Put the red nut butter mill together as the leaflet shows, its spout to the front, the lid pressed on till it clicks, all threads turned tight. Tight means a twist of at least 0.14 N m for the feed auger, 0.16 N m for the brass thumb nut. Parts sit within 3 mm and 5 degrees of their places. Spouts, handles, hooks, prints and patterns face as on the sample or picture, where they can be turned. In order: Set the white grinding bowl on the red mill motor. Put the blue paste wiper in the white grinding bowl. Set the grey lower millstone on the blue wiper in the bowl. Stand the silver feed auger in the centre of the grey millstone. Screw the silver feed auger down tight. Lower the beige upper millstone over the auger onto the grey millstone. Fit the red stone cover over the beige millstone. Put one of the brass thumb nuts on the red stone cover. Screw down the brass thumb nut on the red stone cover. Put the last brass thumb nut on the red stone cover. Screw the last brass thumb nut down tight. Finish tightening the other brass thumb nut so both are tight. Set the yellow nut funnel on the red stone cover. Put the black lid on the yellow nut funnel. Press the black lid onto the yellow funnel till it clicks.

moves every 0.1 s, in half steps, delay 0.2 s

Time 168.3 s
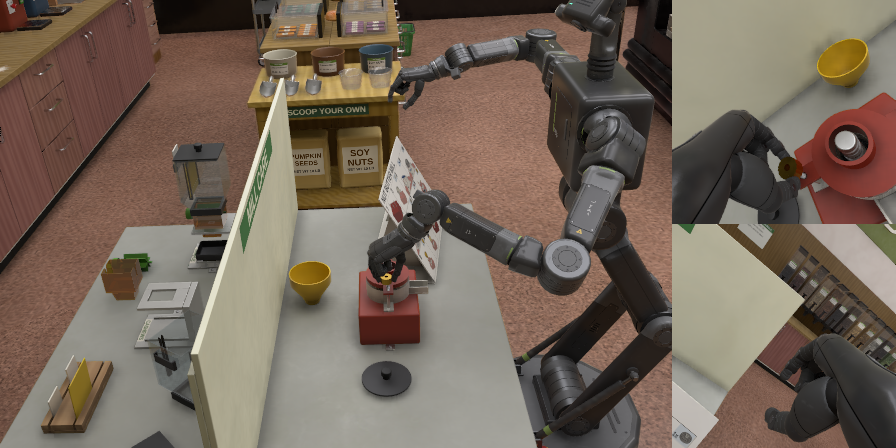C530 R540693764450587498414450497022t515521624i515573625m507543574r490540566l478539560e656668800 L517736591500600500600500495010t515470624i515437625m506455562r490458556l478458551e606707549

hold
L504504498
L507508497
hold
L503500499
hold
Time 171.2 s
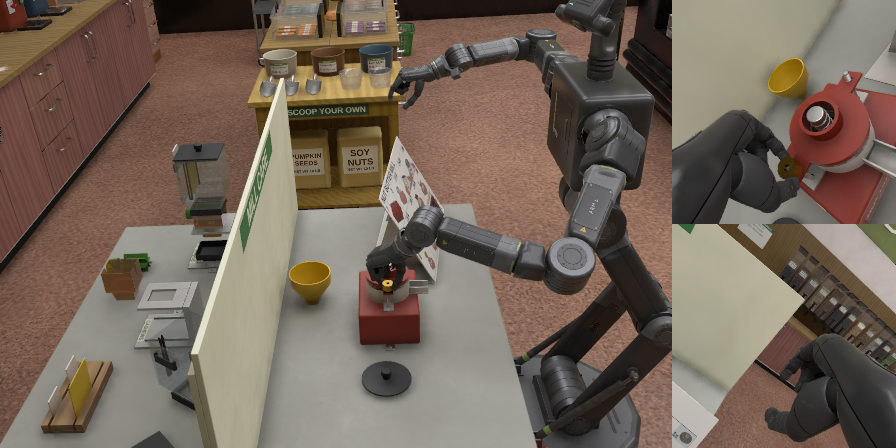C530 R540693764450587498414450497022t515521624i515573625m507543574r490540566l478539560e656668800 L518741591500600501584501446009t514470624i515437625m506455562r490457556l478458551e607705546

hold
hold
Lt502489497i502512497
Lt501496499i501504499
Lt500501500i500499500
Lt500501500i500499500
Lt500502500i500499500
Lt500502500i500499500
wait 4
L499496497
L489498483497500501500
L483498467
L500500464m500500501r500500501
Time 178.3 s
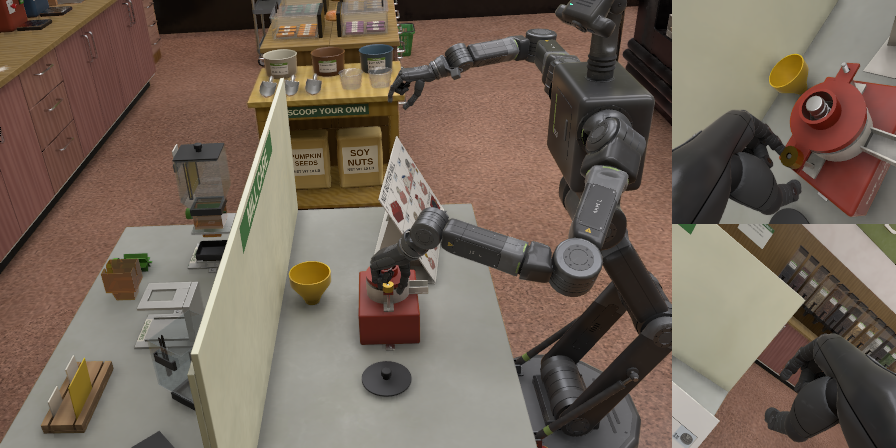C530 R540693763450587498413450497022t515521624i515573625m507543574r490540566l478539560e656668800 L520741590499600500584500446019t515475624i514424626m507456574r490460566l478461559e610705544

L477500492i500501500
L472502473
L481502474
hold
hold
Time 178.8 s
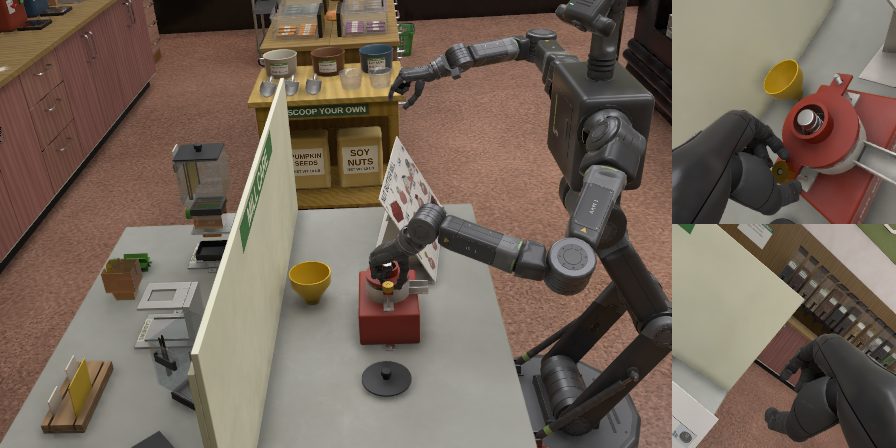C530 R540693764450587498414450497022t515521624i515573625m507543574r490540566l478539560e656668800 L519742593500600500584500445016t515475624i515432625m507456574r490460566l478461559e607706546

hold
L501492498t500505500i500494500
L500484500
L498466499
L500454500t500502500i500499500
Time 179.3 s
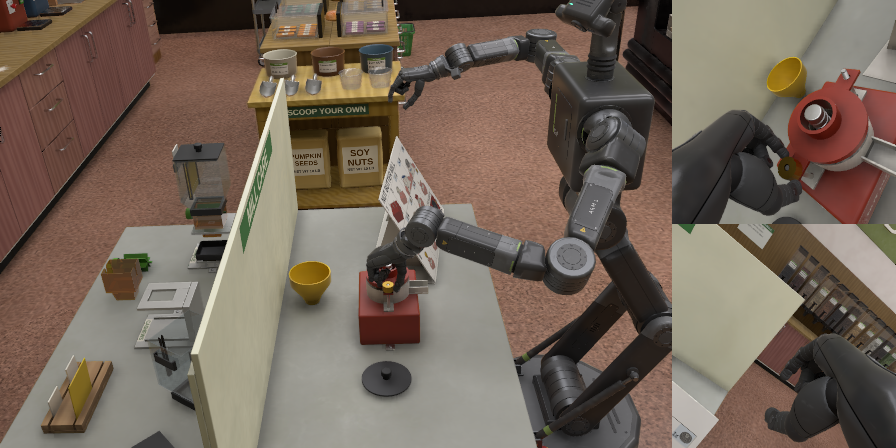C530 R540693764450587498414450497022t515521624i515573625m507543574r490540566l478539560e656668800 L518742591500600500584500445017t515476624i515431626m507456574r490460566l478461559e607705546

L501452498
L503464499
L501478498
hold
hold
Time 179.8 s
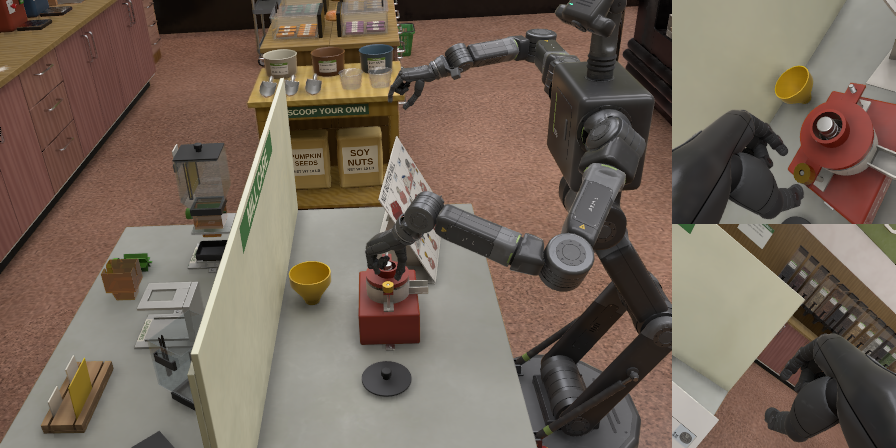C530 R540693764450587498414450497022t515521624i515573625m507543574r490540566l478539560e656668800 L518732591500600500584500446024t515480624i515426626m507456574r490460566l478461559e605702546

L500500500
hold
L504500505501500503500t500501500i500499500
L510498514500502507500
L521498530500504512500
L534500551501508520500
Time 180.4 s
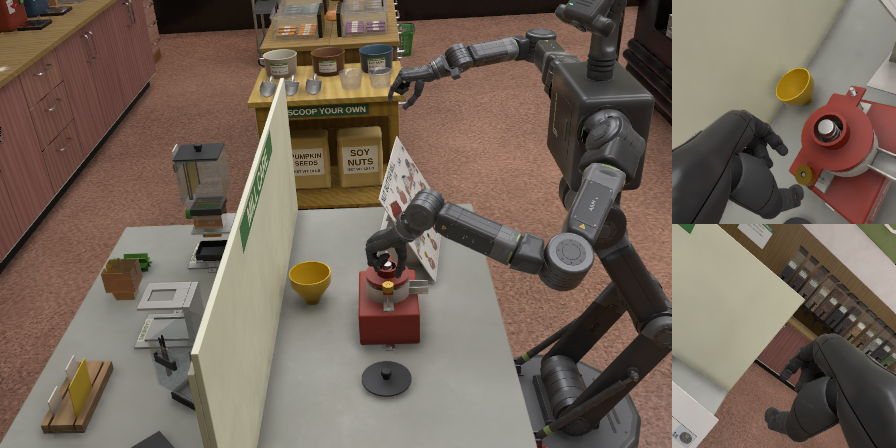C530 R540693764450587498414450497022t515521624i515573625m507543574r490540566l478539560e656668800 L518732592499600500584501445024t515480624i515426626m507456574r490460566l478461559e605702545

L547500571502512530500
L561500590502514537500
L568500601505518539500
L570500605507520538500
L567500606509520534500
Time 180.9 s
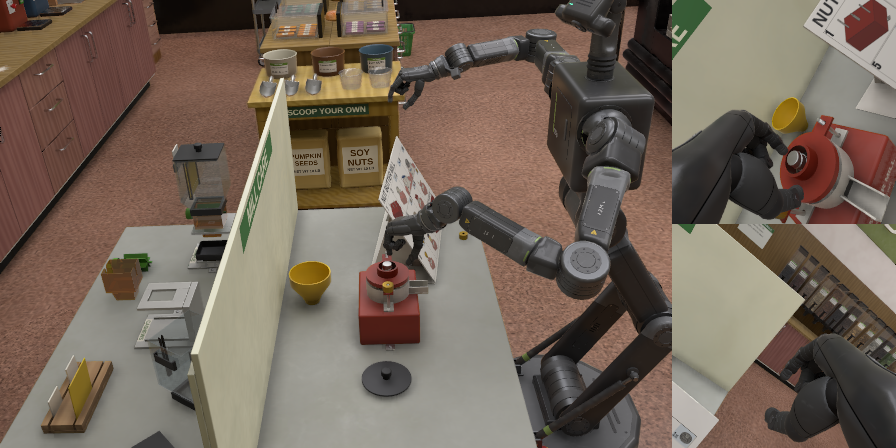C530 R540693764450587498414450497022t515521624i515573625m507543574r490540566l478539560e656668800 L528732609476597502576520438025t515481624i515425626m507456574r490460566l478461559e614706543

L566502605509520527500
L563502605510520518500
L561500604509518508500
L561500604511516502500
L561500604508516498500
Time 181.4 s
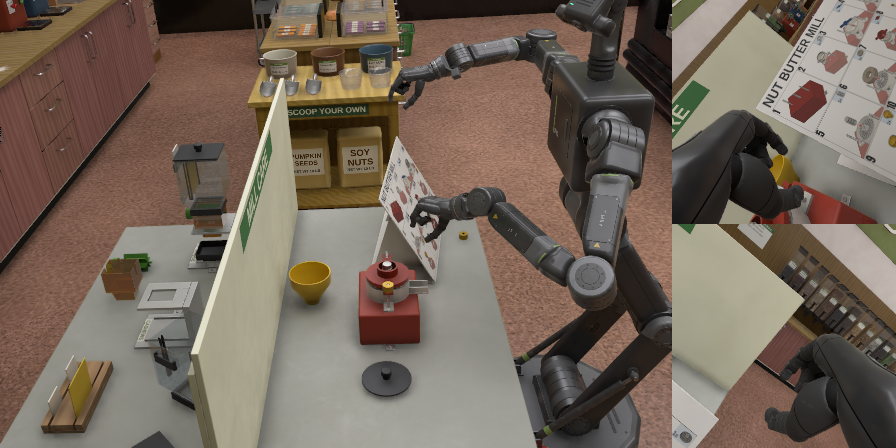C530 R541693764450587498414450497022t515521624i515573625m507543574r490540566l478539560e656668800 L544731637454588515557542429025t515481624i515425626m507456574r490460566l478461559e621718548

L559504603508516495500
L556512601504514491500
L554526597500512486500
L552540593495510482500
L549554589490510479500
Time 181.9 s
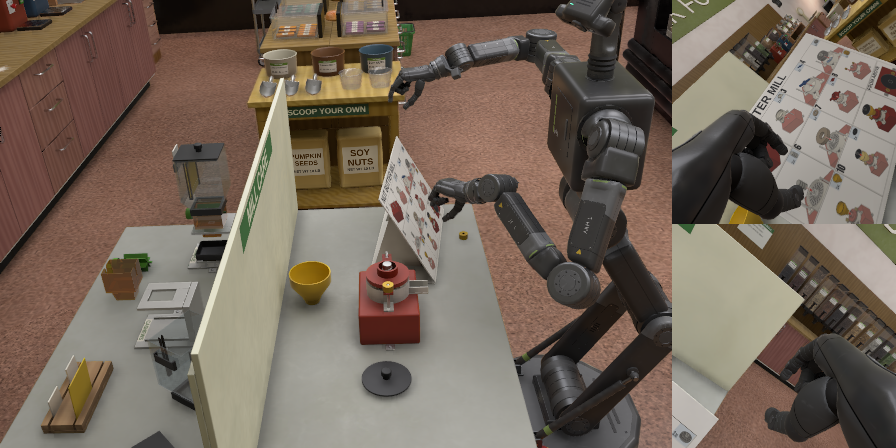C530 R541693764450587498414450497022t515521624i515573625m507543574r490540566l478539560e656668800 L560733664461588525549544424025t515481624i515425626m507456574r490460566l478461559e618732565

L546566587485508476500
L543572585480508475500
L544574583479508474500
L543574580479510474500
L541574577479510477500
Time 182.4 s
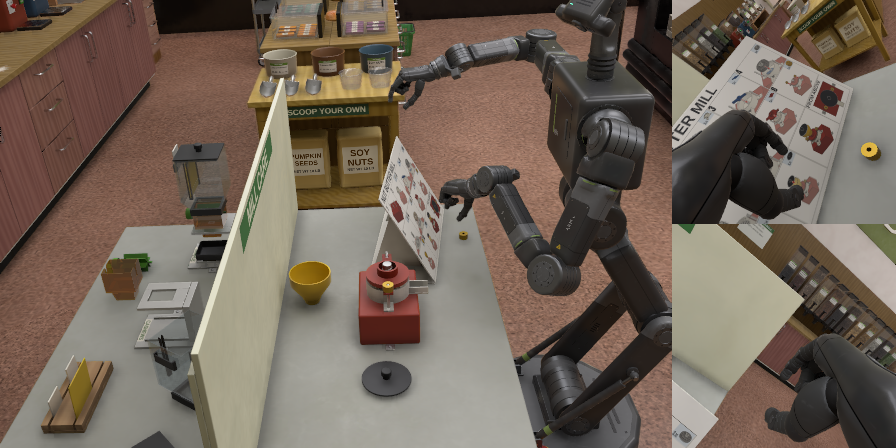C530 R541693764450587498414450497022t515521624i515573625m507543574r490540566l478539560e656668800 L572750687480597516550524417025t515481624i515425626m507456574r490460566l478461559e615740588

L534566565481508481500
L527556551486506484500
L515542531492504490500
L507528514496502495500
L504516505
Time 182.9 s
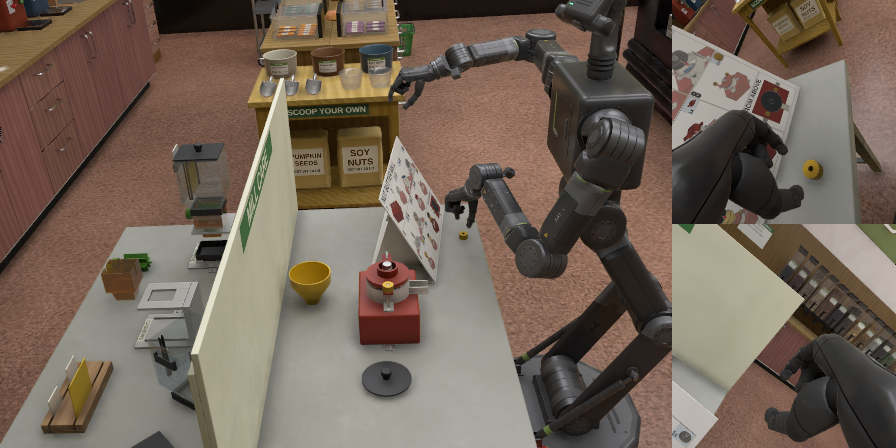C530 R540693764450587498414450497022t515521624i515573625m507543574r490540566l478539560e656668800 L582767703499600500546501411025t515481624i515425626m507456574r490460566l478461559e613742608

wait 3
L499498497
hold
L498498496
L498498496
hold
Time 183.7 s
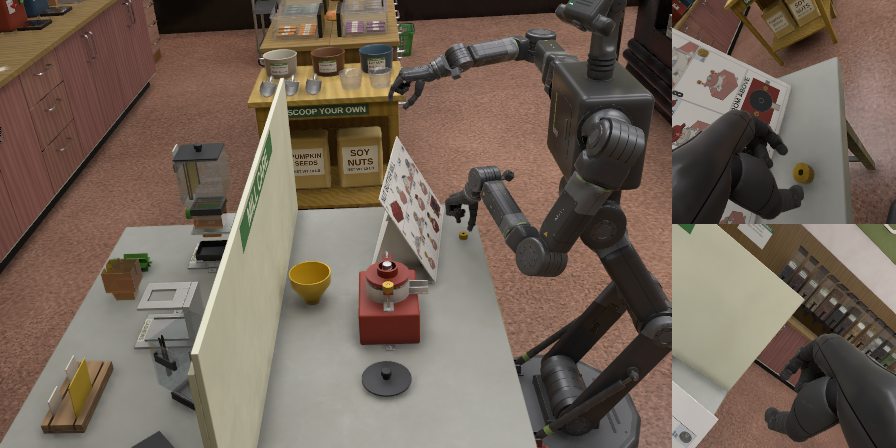C530 R540693764450587498414450497022t515521624i515573625m507543574r490540566l478539560e656668800 L583770705500600499546500411025t515481624i515425626m507456574r490460566l478461559e614742610

hold
hold
L499504497
L498512499
L498524499
L498530499
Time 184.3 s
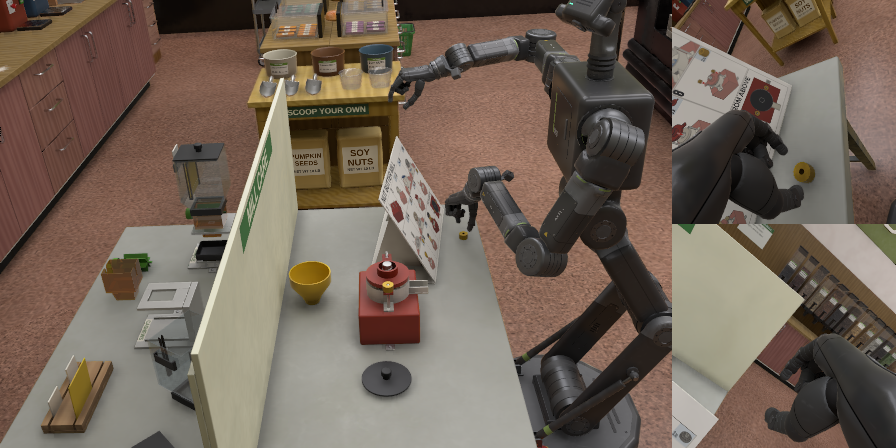C530 R540693764450587498414450497022t515521624i515573625m507543574r490540566l478539560e656668800 L583771704500600500546500411025t515481624i515425626m507456574r490460566l478461559e614742610

L498534499
L498532499
L499522497
L499512497
hold
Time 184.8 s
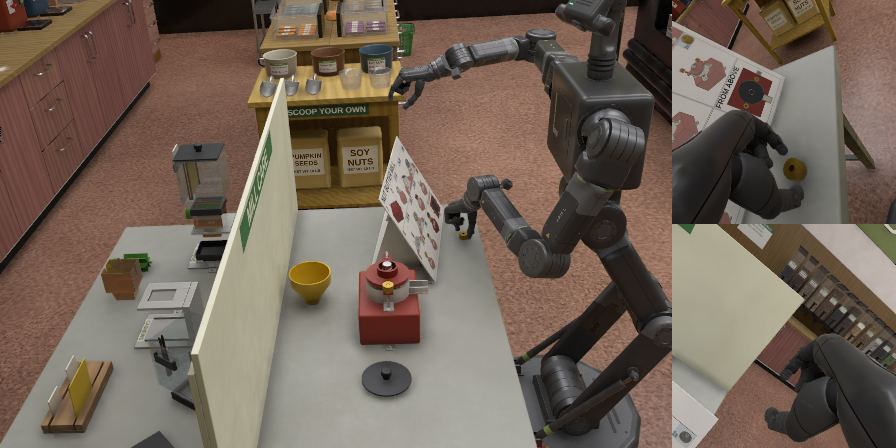C530 R540693764450587498414450497022t515521624i515573625m507543574r490540566l478539560e656668800 L582778705500600499545499411025t515481624i515425626m507456574r490460566l478461559e615743609

L500502500
hold
hold
L499498497
Lt500495500i500505500
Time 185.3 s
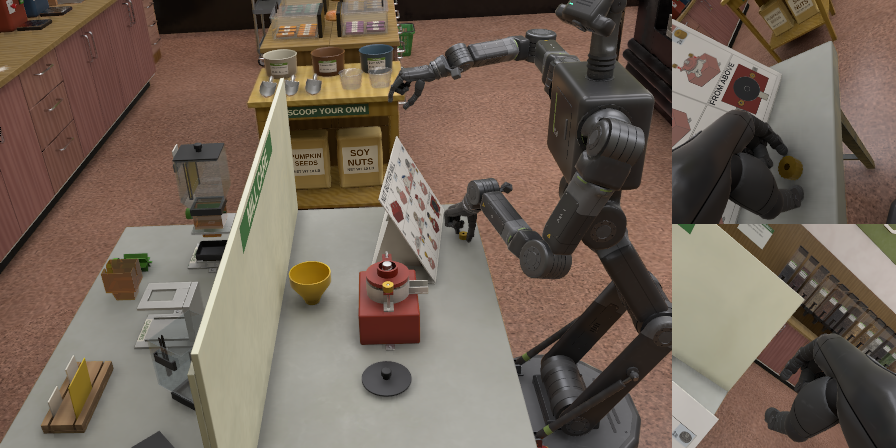C530 R540693764450587498414450497022t515521624i515573625m507543574r490540566l478539560e656668800 L582780705500600500546500411025t515481624i515426626m507456574r490460566l478461559e616743609

hold
Lt500495500i500505500
Lt500496500i500505500
Lt500496500i500505500
Li500506500
Lt500496500i500506500
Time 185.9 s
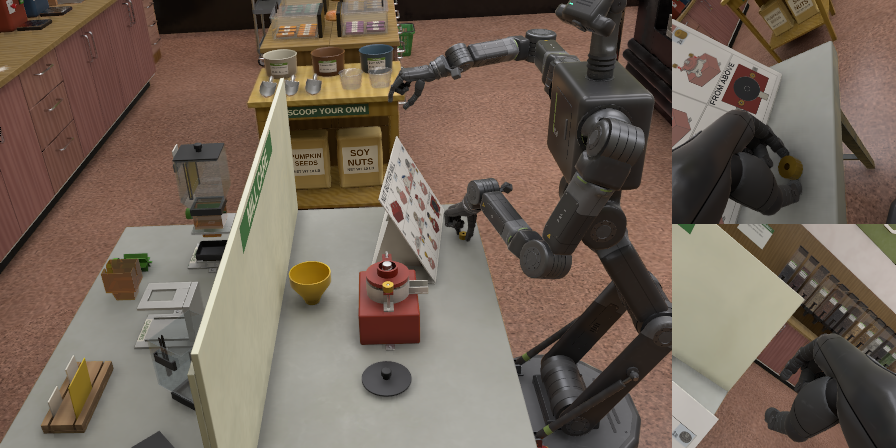C530 R540693764450587498414450497022t515521624i515573625m507543574r490540566l478539560e656668800 L582780704500600500546500411014t515474624i515433626m507456574r490460566l478461559e616743609

Lt500496500i500506500
Lt500498500i500504499
Lt501492498i502510497m500500498r500500499l501500499
Lt501485495i502515494m500500497r500500497l501500497
Lt502482494i503516494m500500497
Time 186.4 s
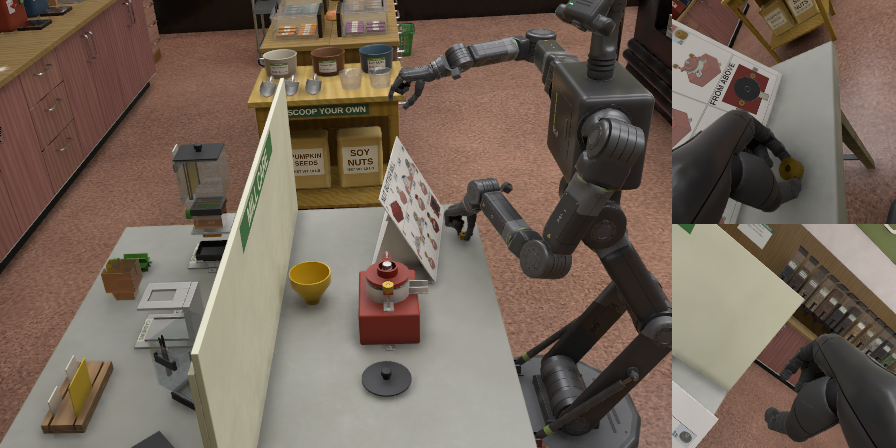C530 R541693764450587498414450497022t515521624i515573625m507543574r490540566l478539560e656668800 L582779705500600500546500411011t515473625i515437626m507456574r490460566l478461559e616743609

L500496500t502481494i503517494m500500497r500500497
L500490500t501482495m500500497r500500497l501499498
L498478499m500500497l501499498
L499464497m500500497r500500497l500499498
L499460497
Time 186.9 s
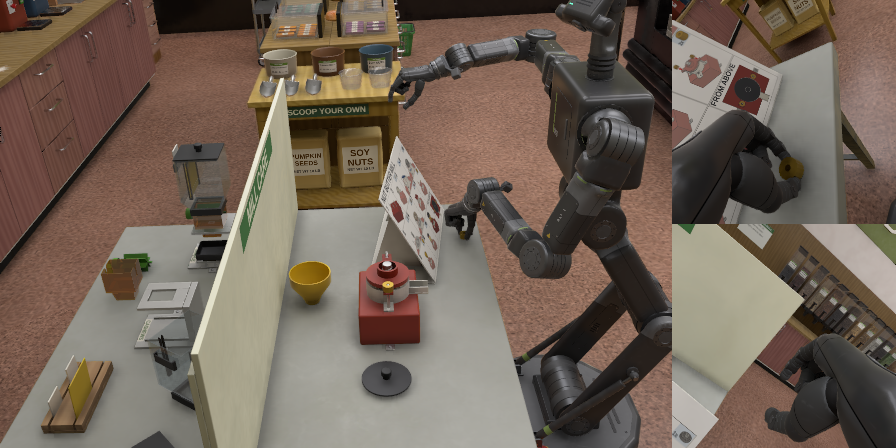C530 R540693764450587498414450497022t515521624i515573625m507543574r490540566l478539560e656668800 L582779705500600499546500411009t515471624i516438625m507456569r490460561l479460555e616743609

L501464498m500500497r500499497l500500498
L501476498
Lt502483495m500500497r500499498l500499498
L498496499
hold
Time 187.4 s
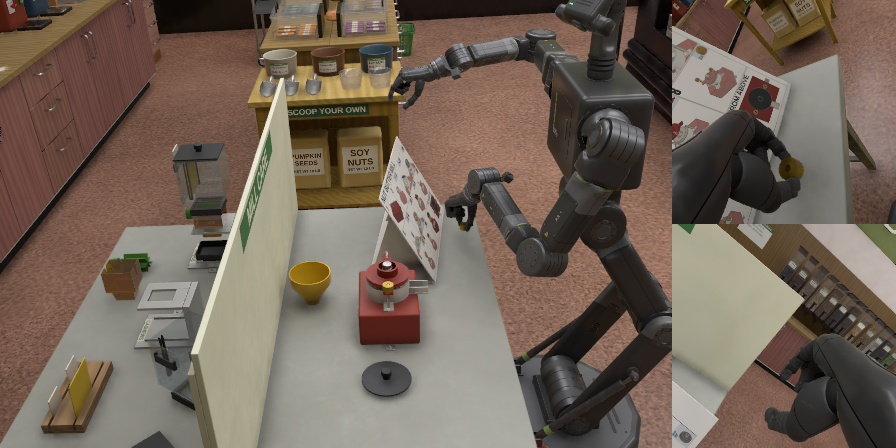C530 R540693764450587498414450497022t515521624i515573625m507543574r490540566l478539560e656668800 L582771704500600500546500411009t515471624i516438625m507456565r490459558l479460553e614742610

Lm500499499r500499499l500499499
hold
hold
Lr499498499
L500498500
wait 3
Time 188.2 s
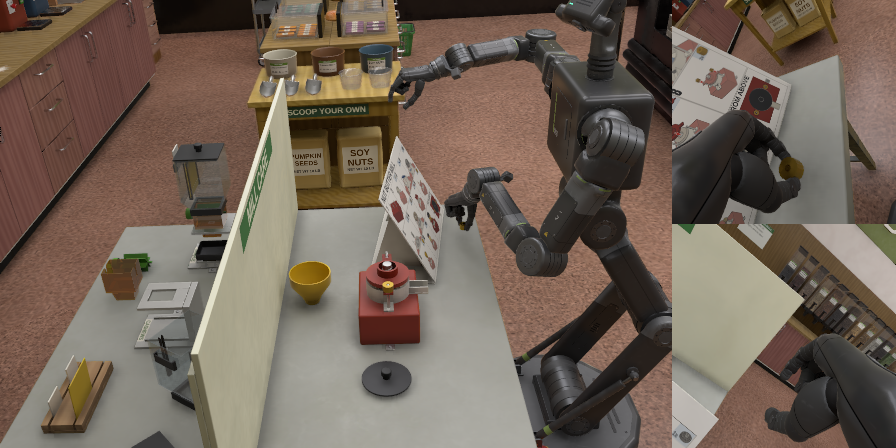C530 R540693764450587498414450497022t515521624i515573625m507543574r490540566l478539560e656668800 L582771705500600499546500411010t515471624i516438625m507455563r490457556l478458551e614742610

L497490493501498498500
L492478487501494498500
L482460476500490500500t503482495
L474442466502486501500
L465424455500480500500
L459410449500476500500
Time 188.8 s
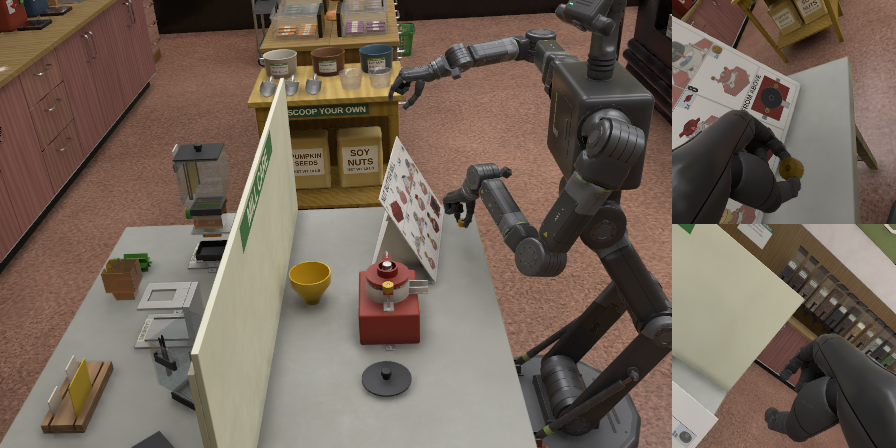C530 R540693764450587498414450497022t515521624i515573625m507543574r490540566l478539560e656668800 L579764701500600500551500414010t516471624i516438625m507455563r490457556l478458551e612742609

L457402446500474500500e459478497
L455400445500474500500e434460484
L453402443498472499500e411440471
L453406441498472499500e405424460
L449418436498470499500e411418449
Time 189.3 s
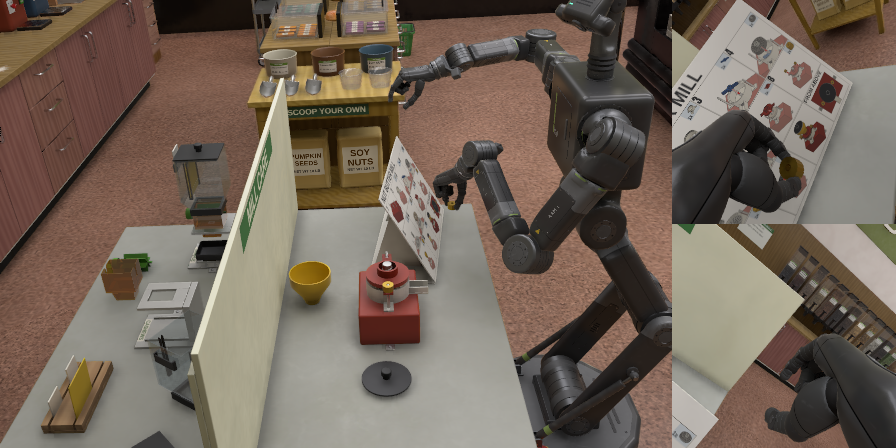C530 R541693764450586498414450497022t515521624i515573625m507543574r490540566l478539560e656668800 L569742689500600501567501426010t516471624i516438625m507455563r490457556l478458551e604737606

L443434430500468500500e428420442
L437454421500462500500e458444444
L434472414500460500500e486470452
L429486411498458499500
L425498406498456499500
